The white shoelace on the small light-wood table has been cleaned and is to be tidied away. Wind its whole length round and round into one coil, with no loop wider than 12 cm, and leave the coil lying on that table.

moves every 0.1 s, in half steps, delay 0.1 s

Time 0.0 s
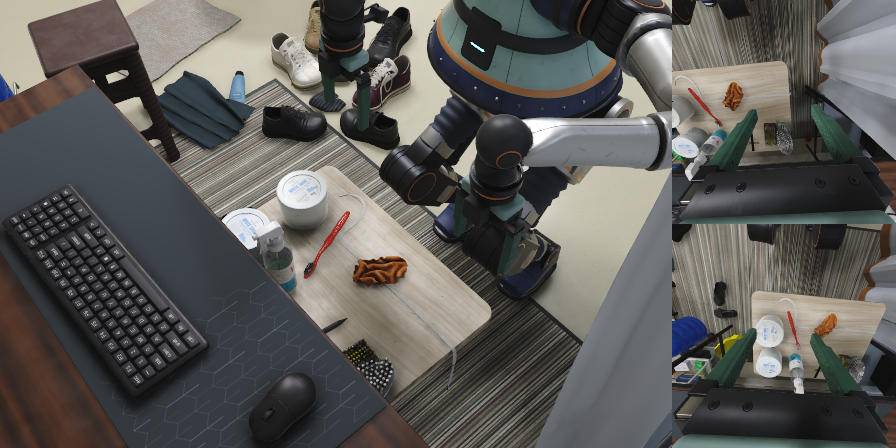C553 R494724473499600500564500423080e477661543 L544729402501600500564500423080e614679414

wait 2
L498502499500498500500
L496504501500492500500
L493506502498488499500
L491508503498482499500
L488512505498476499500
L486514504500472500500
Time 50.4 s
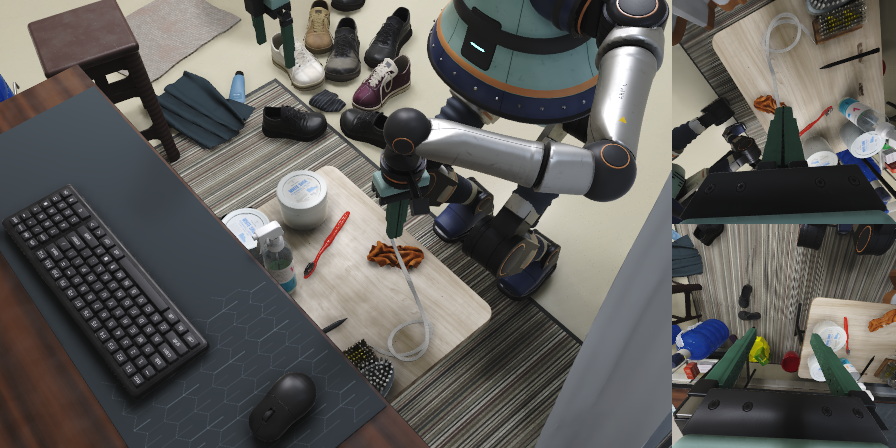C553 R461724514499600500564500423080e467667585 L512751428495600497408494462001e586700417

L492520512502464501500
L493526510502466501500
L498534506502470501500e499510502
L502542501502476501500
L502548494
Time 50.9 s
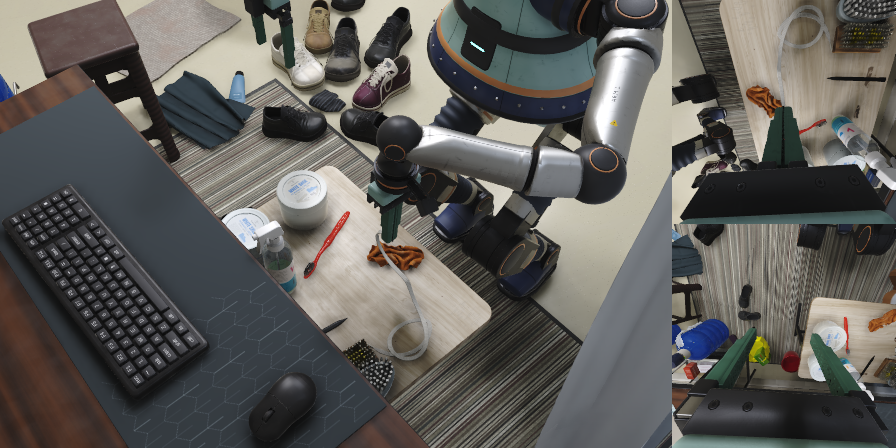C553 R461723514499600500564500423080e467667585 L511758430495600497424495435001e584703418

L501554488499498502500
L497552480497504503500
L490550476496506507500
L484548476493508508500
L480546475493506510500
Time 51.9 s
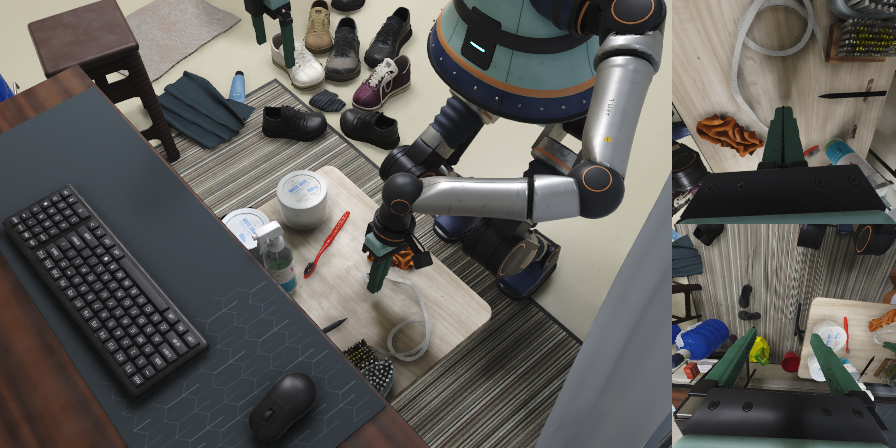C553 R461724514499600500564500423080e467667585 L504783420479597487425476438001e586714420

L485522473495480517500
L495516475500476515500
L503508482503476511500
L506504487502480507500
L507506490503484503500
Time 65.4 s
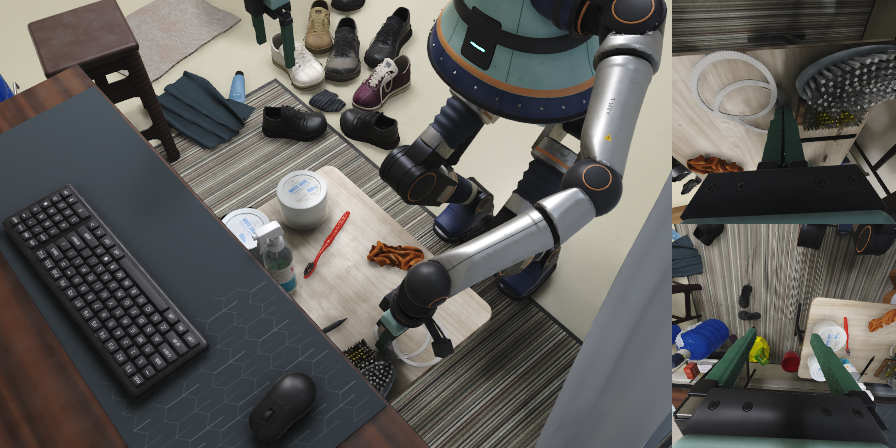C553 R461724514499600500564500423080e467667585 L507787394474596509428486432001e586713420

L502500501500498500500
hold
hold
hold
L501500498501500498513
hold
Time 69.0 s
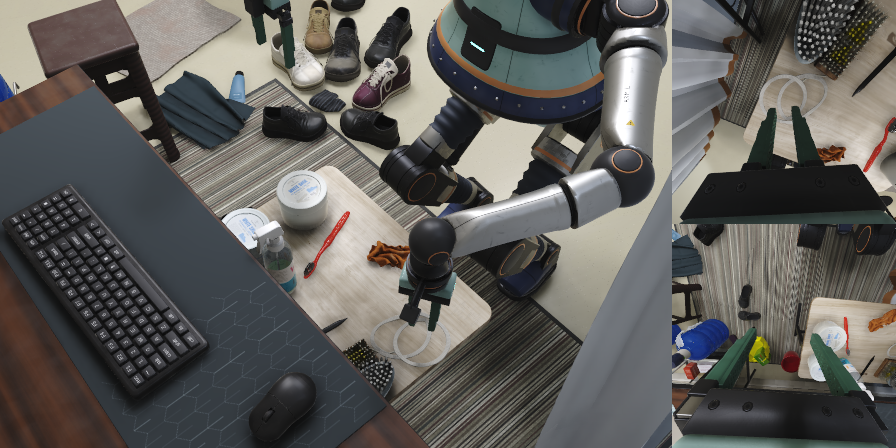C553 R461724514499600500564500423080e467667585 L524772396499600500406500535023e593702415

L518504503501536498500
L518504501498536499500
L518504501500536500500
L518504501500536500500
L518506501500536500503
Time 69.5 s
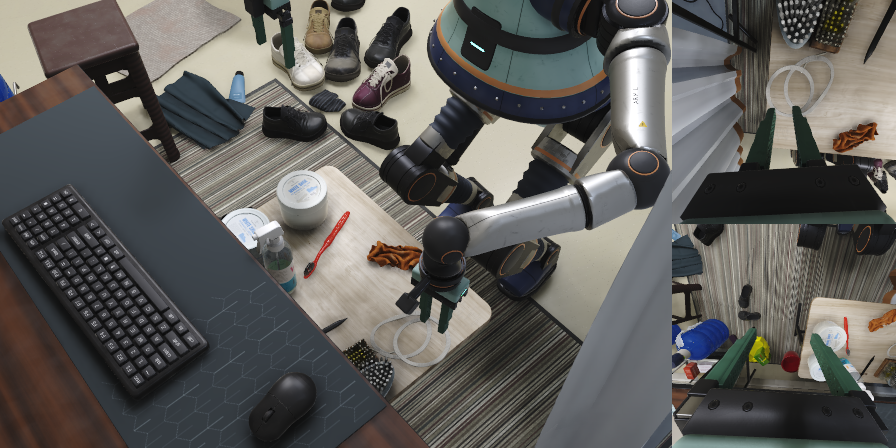C553 R461724514499600500564500423080e467667585 L529772396500600499421500562024e598702414

L518506501500536500500
L518506501501536498500
L518506503501536498500
L518506501500536500503
L518506501500536500500
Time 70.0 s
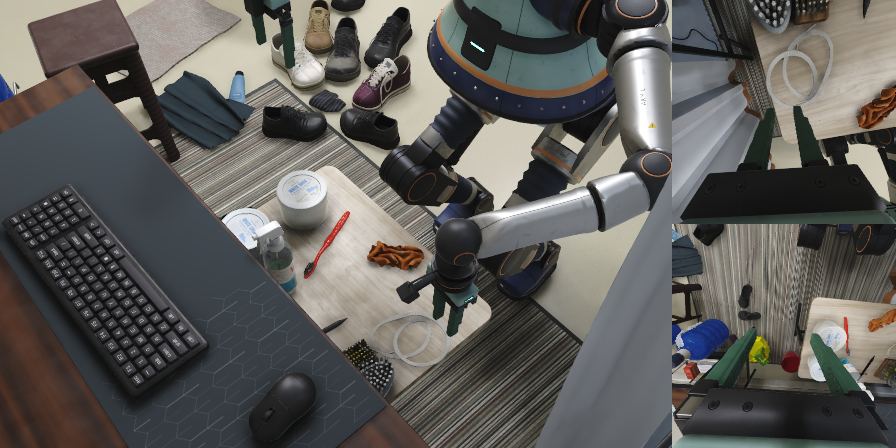C553 R461724514499600500564500423080e467667585 L533774397500600500447500585027e603702413

L516506503500536500500
L516506501500536500500
L516506501500532500500
L515506500500526500500
L510504501500518500503
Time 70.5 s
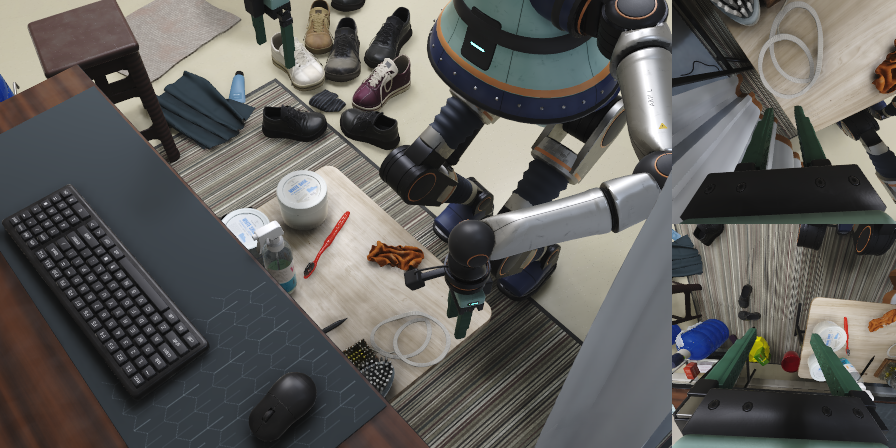C553 R461724514499600500564500423080e467667585 L539776397500600500480500598030e608702413

L504502501500510500500
hold
L502500501500502500500
hold
hold
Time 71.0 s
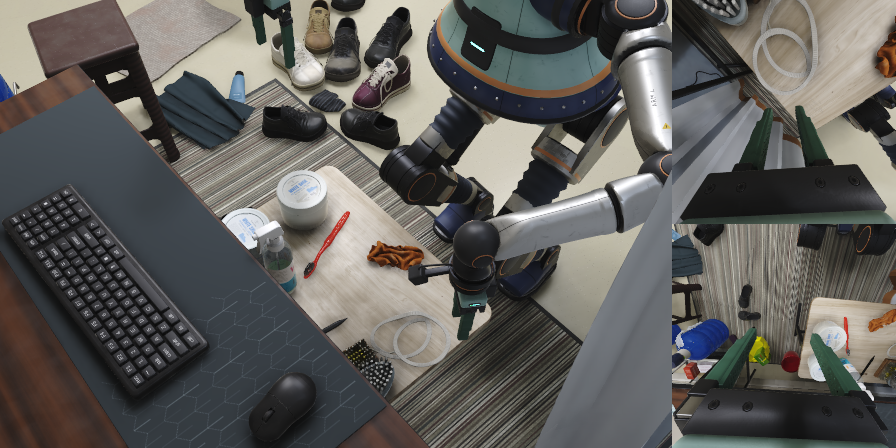C553 R461724514499600500564500423080e467667585 L540776397500600500490500599033e609702413

hold
L499524502500504500487
L501546504500508500500
L501552504501508498500
L499542504500506500500
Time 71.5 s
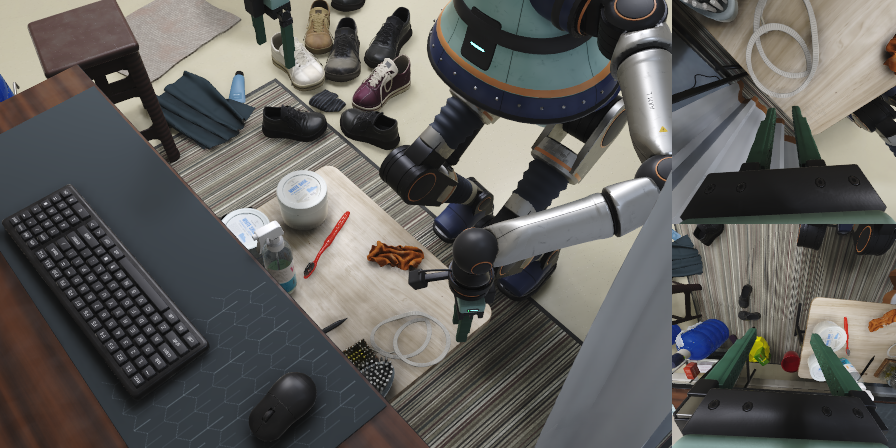C553 R461724514499600500564500423080e467667585 L540783398500600500494500600020e609704413

L498528501
L498518499
L488508499
L479502500
L475500499
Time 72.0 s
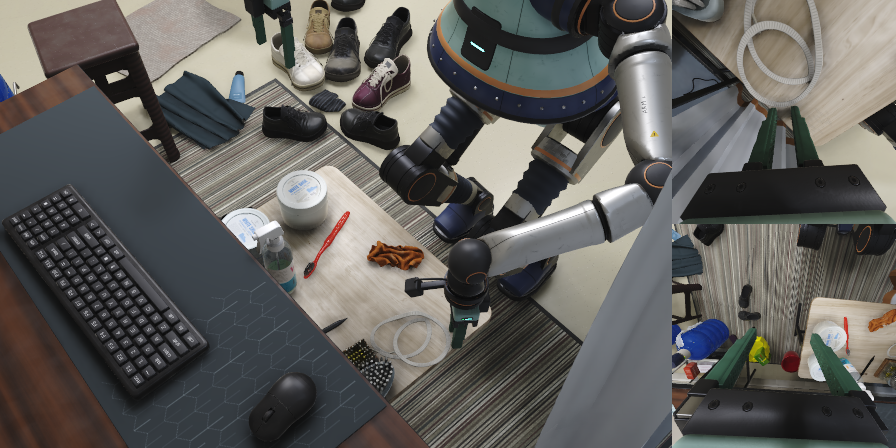C553 R461724514499600500564500423080e467667585 L539788398500600500496500600020e606707414

L473498498
L471500498
L471500498
L474500496
L474498496
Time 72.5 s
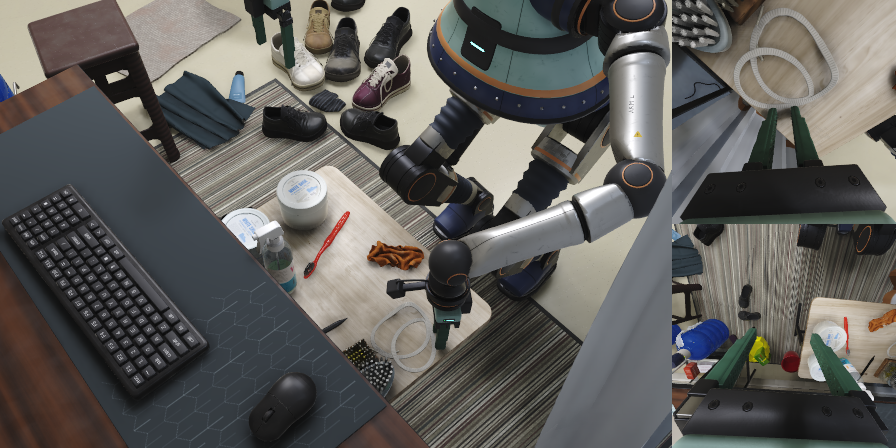C553 R461724514499600500564500423080e467667585 L531788398500600500495500600020e599708415

L478500498
L484500499
L498500499
L513498500
L525496501
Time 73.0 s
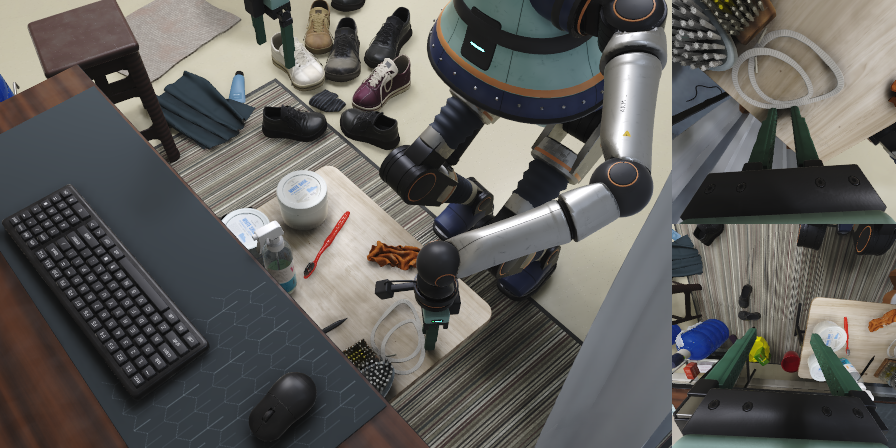C553 R461724514499600500564500423080e467667585 L527788397500600500496500600020e594708416

L529494502
L529484502500498500500
L524472505500494500514e528478491
L514460517500482500500
L504458528501470498526
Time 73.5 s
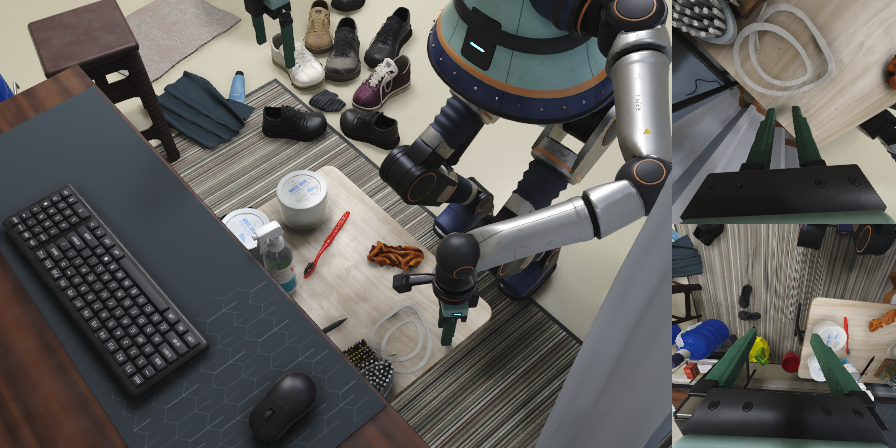C553 R461724514499600500564500423080e467667585 L535783398499600500492500600028e602706414

L493464544501464498500
L483476556500462500515
L481488557502462501500
L481494549502466501500
L489498530500478500500
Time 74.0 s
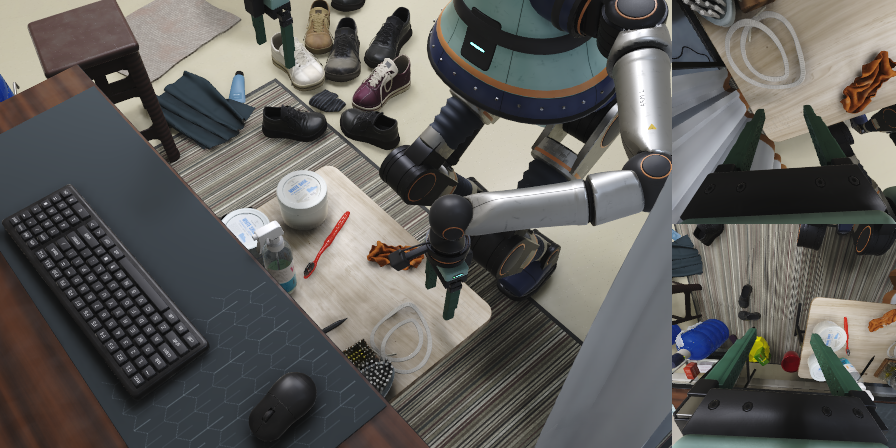C553 R461724514499600500564500423080e467668585 L532776411500600500459500591056e603703413

L497500512
hold
hold
L505520491502504501514
L510540480500508500519
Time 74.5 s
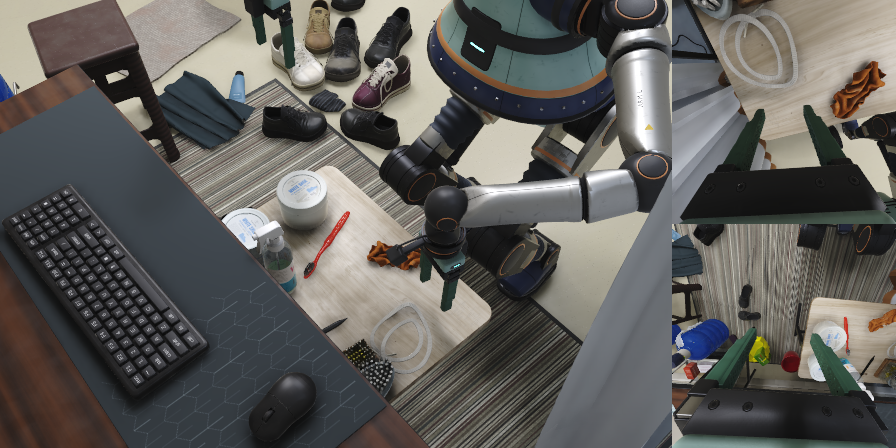C553 R461724514499600500564500423080e467668585 L531777413500600500454500589057e602703414

L514548475500510500500
L511544478500508500500
L505534483
L497522489500502500500
L489510486
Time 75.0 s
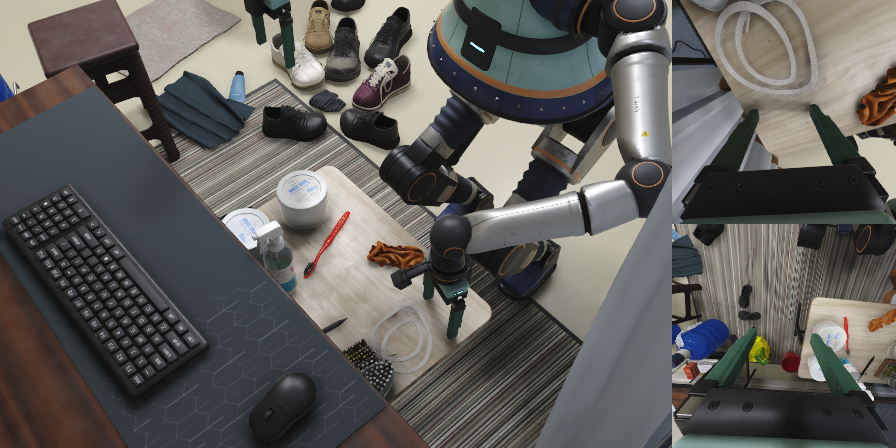C553 R461724514499600500564500423080e467668585 L533787408500600500459500591075e602707414

L484504483
L481500480500502500497
L481498480500504500500
L481498480
L480500482
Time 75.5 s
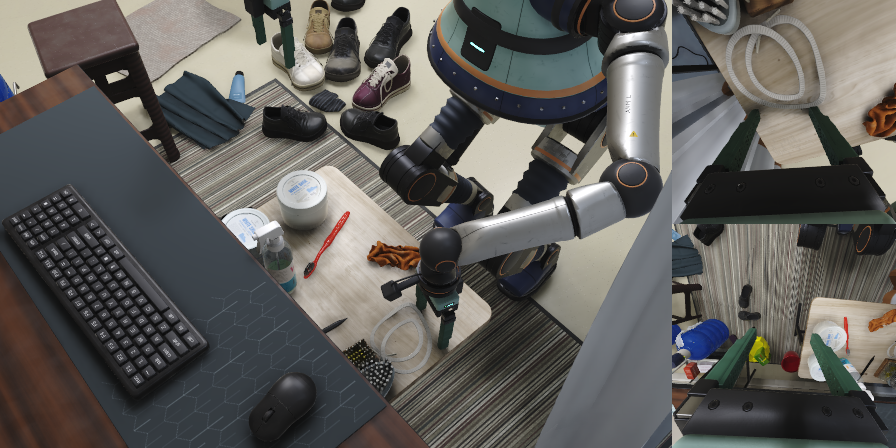C553 R461724514499600500564500423080e467668585 L529788403500600501461500592072e597708415

L480500484498502501500
L477500487498504501506
L474500488499506502500
L473500492500506500500
L478500491498506499500
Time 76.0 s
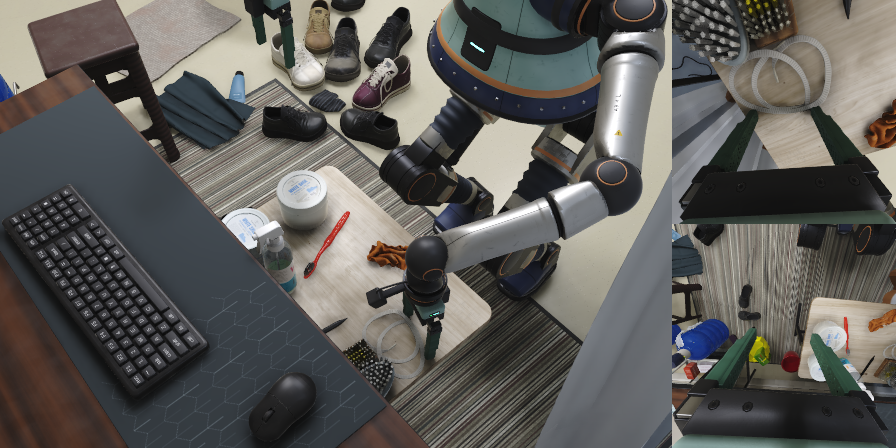C553 R461724514499600500564500423080e467668585 L523788399499600500464500593078e591709417

L479500492498506501500
L483500493499504502500
L488498497
L499498504500504500500
L512500510500504500492
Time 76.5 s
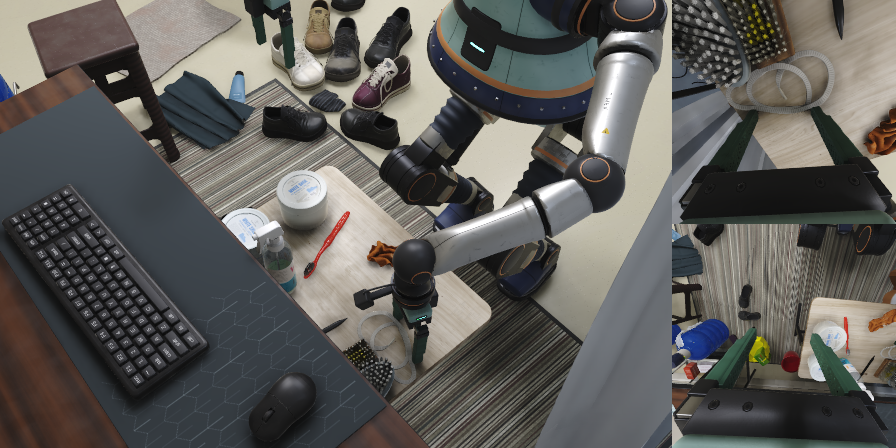C553 R461724514499600500564500423080e467668585 L518788398499600499468500595078e585709419

L519500512501504498500
L523500515501504498500
L525500516500504500497
L525500516500506500494
L523500515
